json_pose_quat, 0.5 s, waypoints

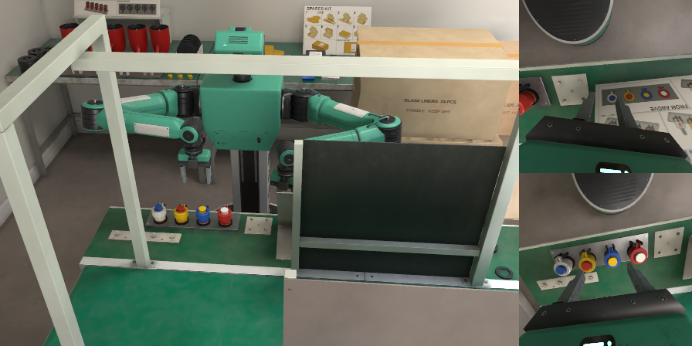R 438 -131 189, 2 0 -100, 0 100 0, 80. L 441 203 113, 0 0 -100, 25 97 0, 40. Base. Camera 1988 273 1293, -82 -9 -56, -10 100 -2
{"right": {"position": [0.438, -0.131, 0.189], "rotation": [0.008, -0.002, 1.000, 0.000], "gripper": 0.080}, "left": {"position": [0.441, 0.203, 0.113], "rotation": [0.001, 0.127, 0.992, 0.000], "gripper": 0.040}, "base": [0.000, 0.000, 0.000]}

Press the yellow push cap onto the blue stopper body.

{"right": {"position": [0.438, -0.130, 0.191], "rotation": [0.007, -0.002, 1.000, 0.000]}}
